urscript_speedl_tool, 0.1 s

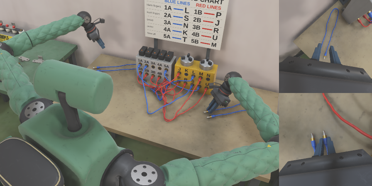R 349 1061 1095, -48 87 -14, -26 1 97, 12. L -263 896 1537, 42 91 8, 20 0 -98, 27. Base. Camera 1076, -2 65 76, 100 3 0

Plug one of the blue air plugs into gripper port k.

speedl(in_tool([0.029, 0.000, -0.057, 0.00, 0.00, 0.00]), a=5) # right
rq_move(255) # right
speedl(in_tool([0.000, 0.000, 0.000, 0.00, 0.00, 0.00]), a=5) # left
rq_move(192) # left
set_base([0.000, 0.000, 0.00])
